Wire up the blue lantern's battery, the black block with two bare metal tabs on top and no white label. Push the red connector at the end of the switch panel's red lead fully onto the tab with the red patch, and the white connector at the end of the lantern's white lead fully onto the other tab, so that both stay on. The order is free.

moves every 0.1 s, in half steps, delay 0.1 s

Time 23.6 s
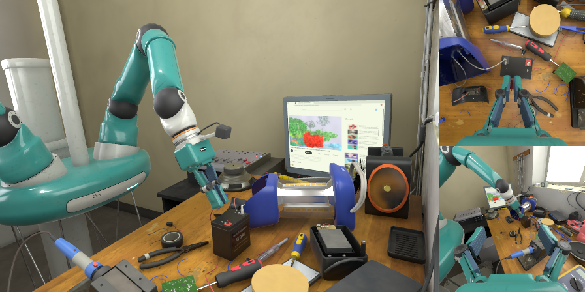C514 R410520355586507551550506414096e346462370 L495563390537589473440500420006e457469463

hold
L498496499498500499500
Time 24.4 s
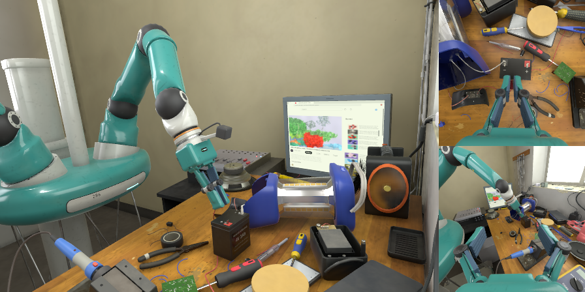C514 R410520355586507551550506414096e346462370 L496563390537588471439500421006e458470463

L505512499
L501508498
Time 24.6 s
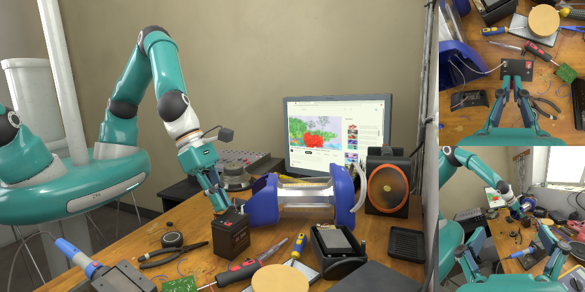C514 R410520355586507551550506414096e346462370 L497565390537588471439500421006e458471463

L500504500
L499504502
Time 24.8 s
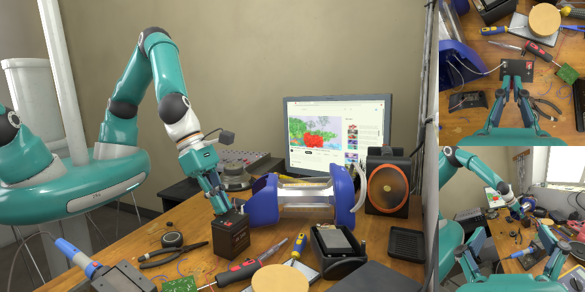C514 R410520355586507551550506414096e346462370 L497566389537588471439500421006e459472462

L499506502
L500508500
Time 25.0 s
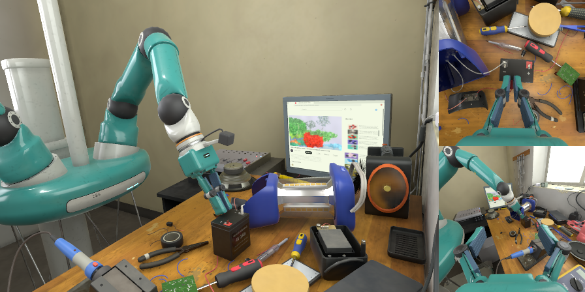C514 R410520355586507551550506414096e346462370 L497566389537588471439499421006e459472462

hold
hold
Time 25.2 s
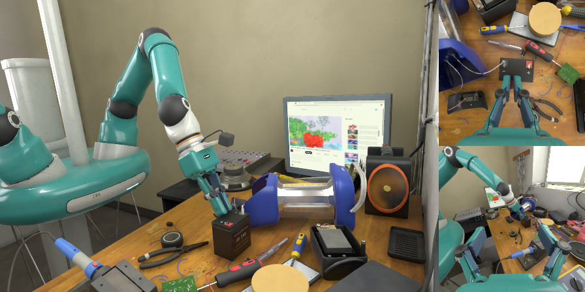C514 R410520355586507551550506414096e346462370 L497567389537588471439499421006e459472462

hold
hold
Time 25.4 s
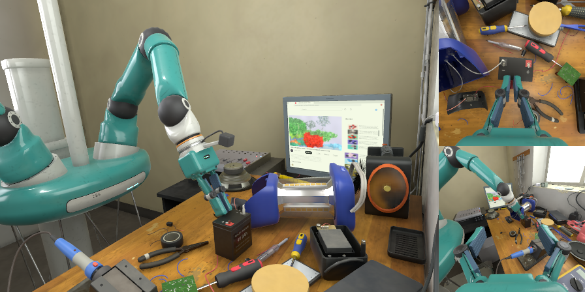C514 R410520355586507551550506414096e346462370 L497567389537588471439499421006e459472462

hold
L499486502497500489500
L497472501494500478500
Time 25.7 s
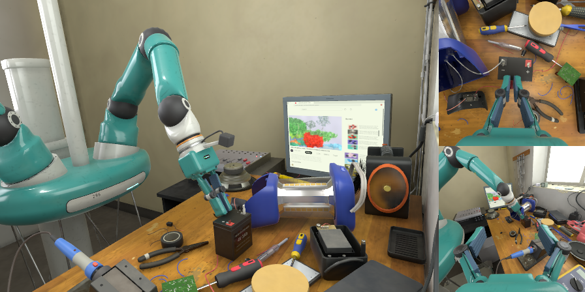C514 R410520355586507551550506414096e346462370 L497567389537588471439499421006e459472462

L495470497493500473500
L497476494492500470500
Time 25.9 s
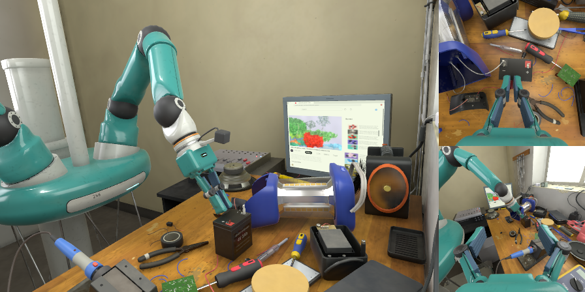C514 R410521355586507551550506414096e346462370 L497565390544585469439502421006e457470462

L499486490493500468500
L498490487492500465500
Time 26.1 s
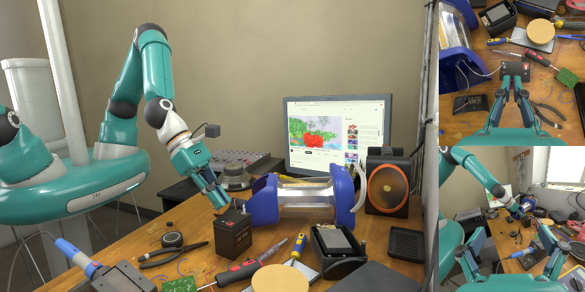C514 R410520355586507551550506414096e346462370 L496562389553578467440507421006e455469462

L498492487486500464500
L498492487480502467500
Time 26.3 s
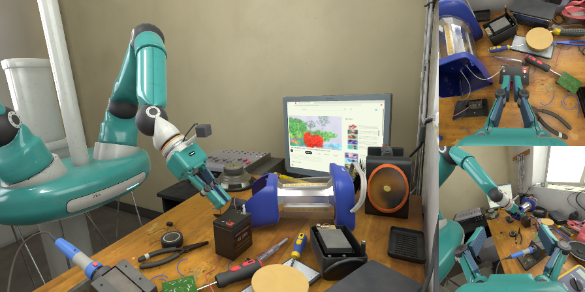C514 R410520355586507551550506414096e346462370 L496562388562570465441512420006e453470459

L502494489474506473500
L503494490471508478500
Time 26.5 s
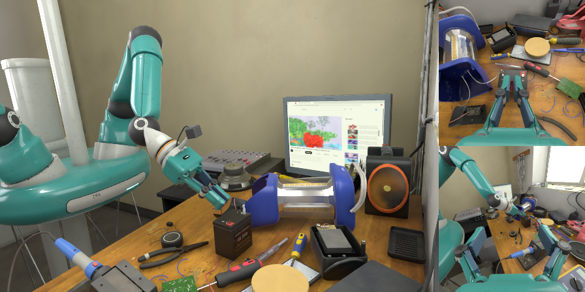C514 R410520355586507551550506414096e346462370 L496561387568562461442514420006e453472457

L502496492469508482500
L502496489469508482500
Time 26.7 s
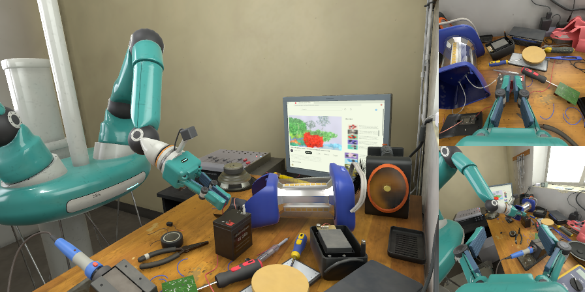C514 R410520355586507551550506414096e346462370 L496561385573549452441510420006e454474456

L501500487473508479500
L502502485475506476500
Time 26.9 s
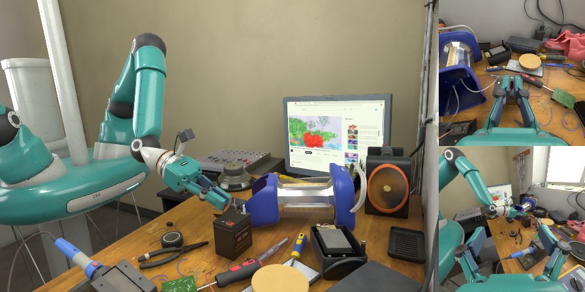C514 R410520355586507551550506414096e346462370 L497560385574540446439506421006e455477455

L503502483477504473500
L503504483477502473500
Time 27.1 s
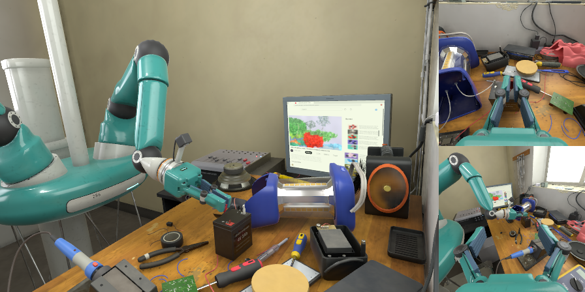C514 R410520355586507551550506414096e346462370 L497561383575529441437503422006e457483453

L502504485474500473500
L503504488474500473500
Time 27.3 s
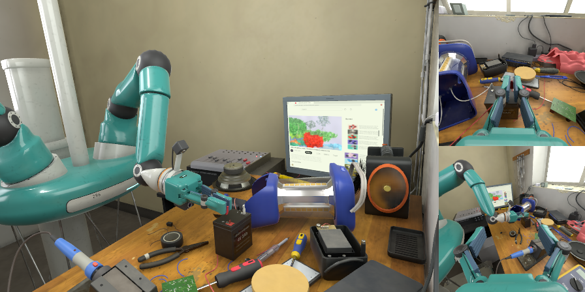C514 R410520355586507551550506414096e346462370 L497562381577513437437502423006e458490450

L502502492484500484500
L501500498494500494500
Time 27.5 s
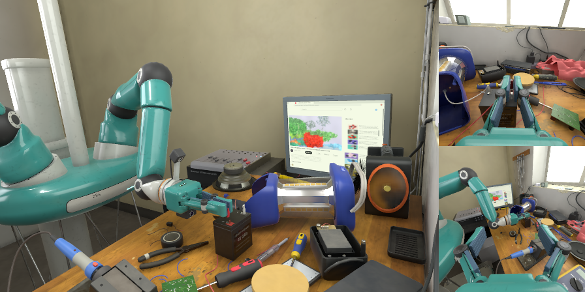C514 R410520355586507551550506414096e346462370 L497562379578502437437501422006e458498447

hold
hold
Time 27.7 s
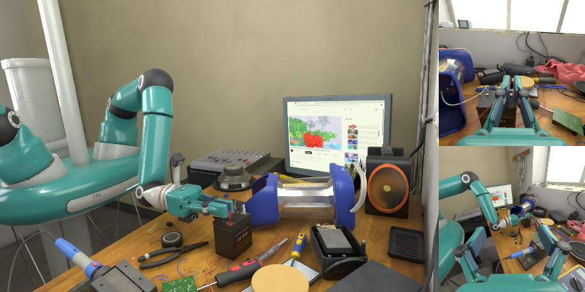C514 R410520355586507551550506414096e346462370 L498563379578495437437500422006e458501447

hold
L497500501498500499500
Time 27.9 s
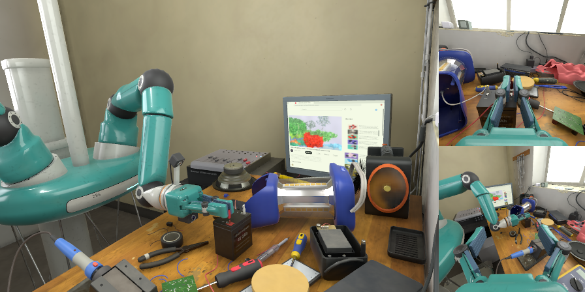C514 R410520355586507551550506414096e346462370 L498563379578495437437500422006e458501447

L497502501498500496500
L499504502498500496500
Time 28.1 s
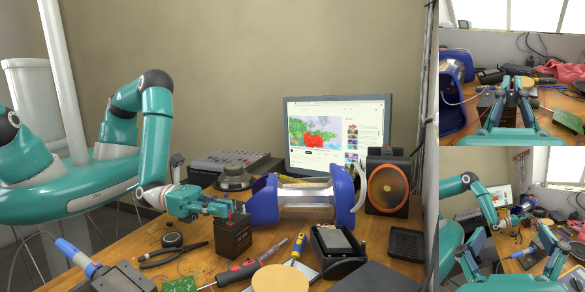C514 R410520355586507551550506414096e346462370 L498563379578495437437500422006e458501447

L502506501
L499508502
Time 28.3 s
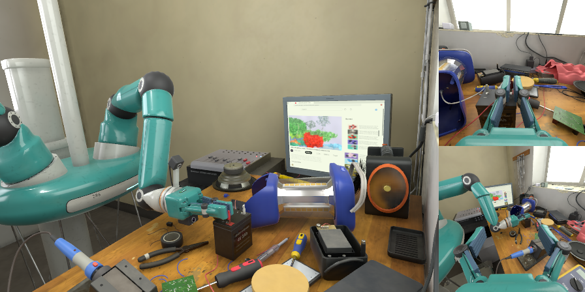C514 R410520355586507551550506414096e346462370 L498563379577493437437500422006e458503447

L499508502
L499506502
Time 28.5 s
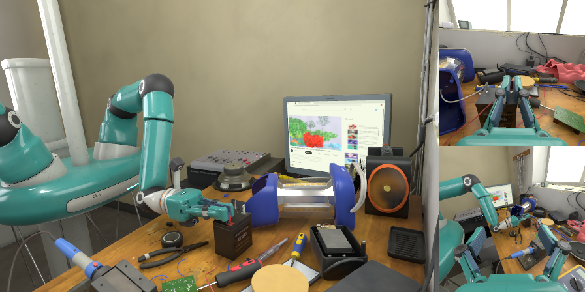C514 R410520355586507551550506414096e346462370 L498564379577493437437500422006e458504446

L500506500
L500504500
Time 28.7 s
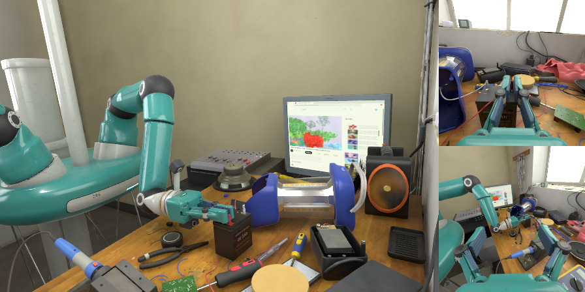C514 R410520355586507551550506414096e346462370 L498566379577493437437500422006e459505446

L499506502
hold
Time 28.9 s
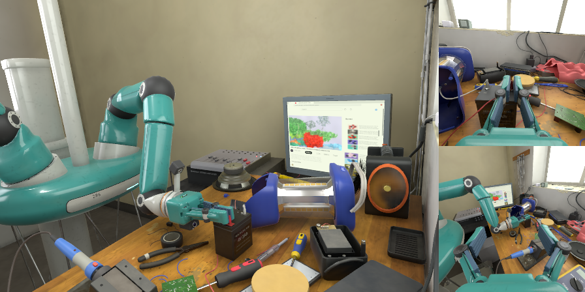C514 R410520355586507551550506414096e346462370 L498566379577492437437500422006e459506446

hold
hold
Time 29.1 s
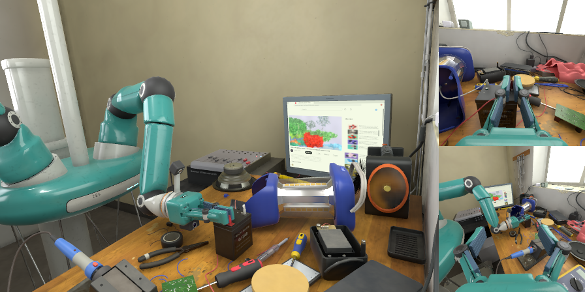C514 R410520355586507551550506414096e346462370 L498566379577492437437500422006e459506446

hold
L497502501
L497498501
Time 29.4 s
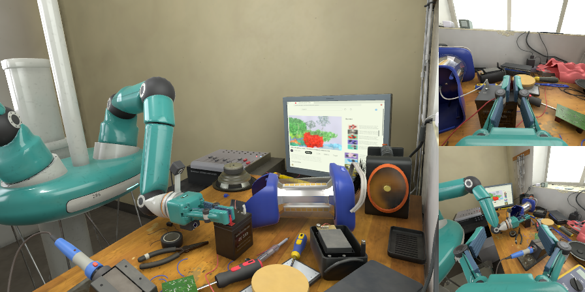C514 R410520355586507551550506414096e346462370 L498566379578492437437500422006e459506446

L497496501
L497494501
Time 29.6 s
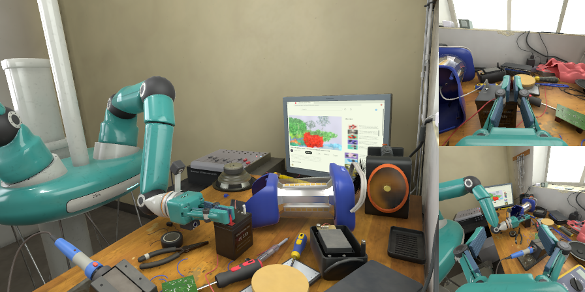C514 R410520355586507551550506414096e346462370 L498566379578492437437500422006e459506446

hold
L498494499
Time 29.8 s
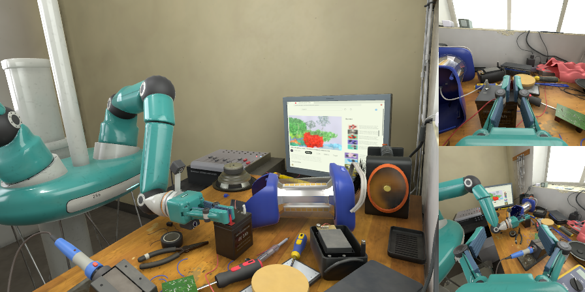C514 R410520355586507551550506414096e346462370 L498566379577493437437500422006e459505446

hold
hold
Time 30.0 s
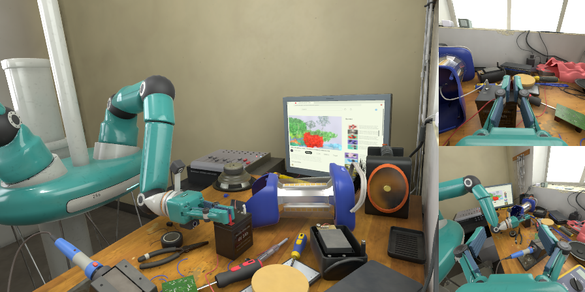C514 R410520355586507551550506414096e346462370 L498566379577493437437500422006e459505446

hold
L499494502500500500508
hold
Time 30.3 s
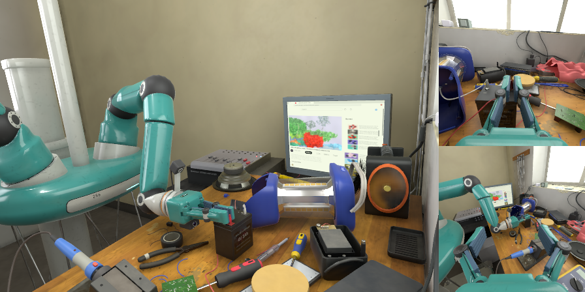C514 R410520355586507551550506414096e346462370 L498566379577493437437500422006e459505446

hold
hold
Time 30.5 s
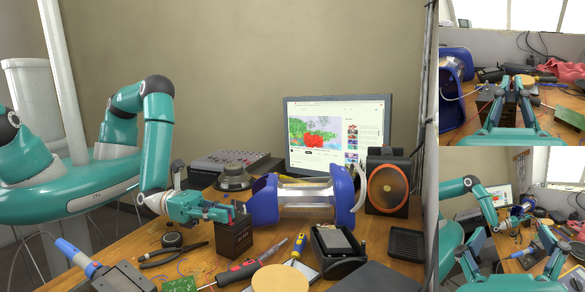C514 R410520355586507551550506414096e346462370 L498565379577493437437500422013e459504447

L499498502
L491486508503500502500
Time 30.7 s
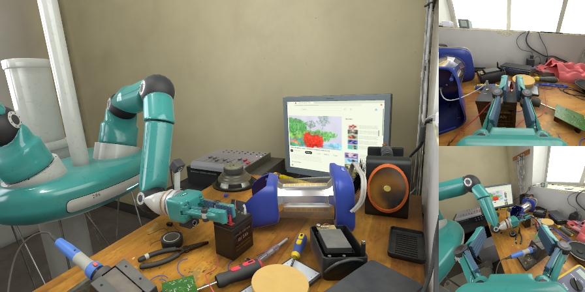C514 R410520355586507551550506414096e346462370 L498565379577493437437500422014e459504447

L481472517506502506508
L478464522511504513500
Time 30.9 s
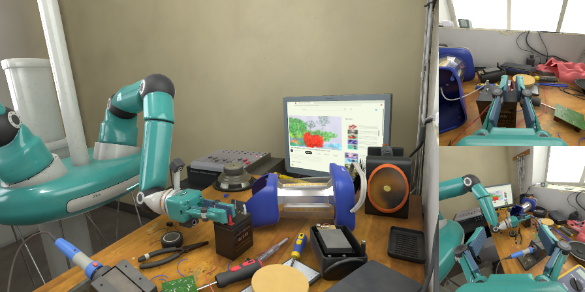C514 R410521355586507551550506414096e346462370 L497564380577494437437500422014e459503447

L480462526517506519515
L482458527521506524500
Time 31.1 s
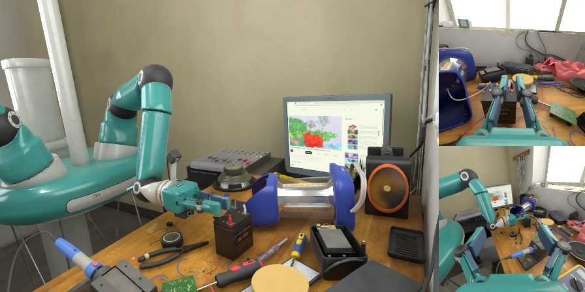C514 R410520355586507551550506414096e346462370 L495561382577500436436501423016e458495448

L483456529524506526509
L485456530527506525500
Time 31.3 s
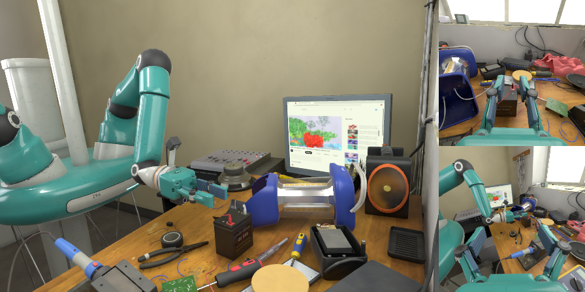C514 R410521355586507551550506414096e346462370 L493557385574511434434501425029e458484452

L486458531528506523507
L488460532528506523500
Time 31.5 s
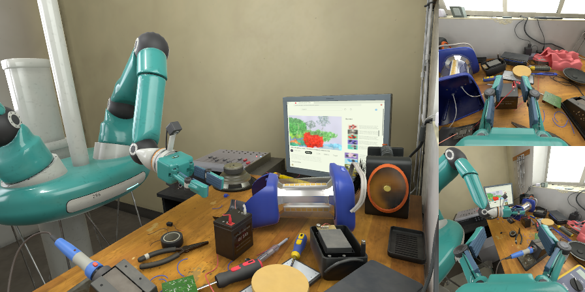C514 R410520355586507551550506414096e346462370 L492553387572522434432502426035e456473459

L490460533527508525508
L491460536523510527500
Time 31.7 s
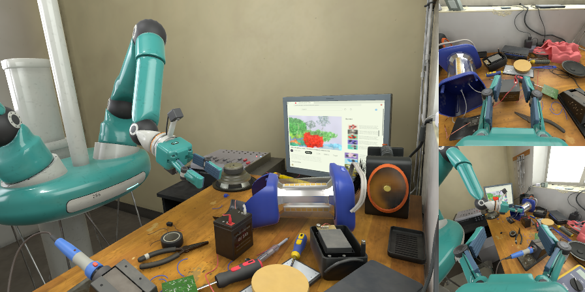C514 R410520355586507551550506414096e346462370 L490548392567538436430504429041e454464466

L491462536518512529500
L492476521511508518500
